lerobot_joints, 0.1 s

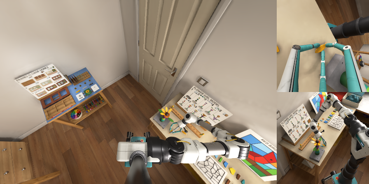R joints 55 90 -106 100 -65 61 103, 180 -376 17, -35 45 -82, 42 86 29, 24, tips 0 -19 200, 15 9 199, -16 10 199. Torso joints 417. Base. Camera 48 -11 1155, 49 1 -87, 2 -100 -1
{"j1.pos": 55.1, "j2.pos": 90.0, "j3.pos": -105.5, "j4.pos": 99.6, "j5.pos": -65.4, "j6.pos": 60.8, "j7.pos": 102.5, "grip.pos": 13, "thumb_x.pos": 0.0, "thumb_y.pos": -18.8, "thumb_z.pos": 199.7, "index_x.pos": 14.7, "index_y.pos": 8.8, "index_z.pos": 199.4, "middle_x.pos": -16.0, "middle_y.pos": 9.6, "middle_z.pos": 199.5, "t1.pos": 417.2, "forward.pos": 0.0, "left.pos": 0.0, "turn_left.pos": 0.0}

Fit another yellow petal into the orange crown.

{"j1.pos": 55.1, "j2.pos": 90.1, "j3.pos": -105.5, "j4.pos": 99.6, "j5.pos": -65.4, "j6.pos": 60.8, "j7.pos": 102.5, "grip.pos": 1, "thumb_x.pos": 0.0, "thumb_y.pos": -14.2, "thumb_z.pos": 198.0, "index_x.pos": 8.4, "index_y.pos": 4.7, "index_z.pos": 197.0, "middle_x.pos": -9.4, "middle_y.pos": 4.8, "middle_z.pos": 197.0, "t1.pos": 417.2, "forward.pos": 0.1, "left.pos": -0.1, "turn_left.pos": 0.0}
